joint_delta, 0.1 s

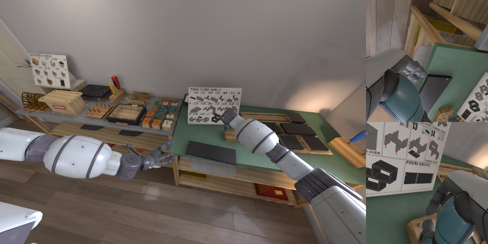R joints 56 31 -58 83 14 -82 81, 799 -219 62, 4 -3 -100, 80 -59 5, 3, tips 24 41 133, 27 75 136, 8 54 93. L joints 85 66 -126 131 -21 -31 -91, 498 145 144, 74 -67 0, 0 0 100, 119, tips 22 13 152, 30 -129 154, 5 -130 154. Torso joints 552. Base. Camera 130 14 755, 70 12 -71, 17 -99 0

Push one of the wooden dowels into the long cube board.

R495495496489490508503501t500500500i500500500m500500500 Lt500500500i500499500m500500500 B500500500
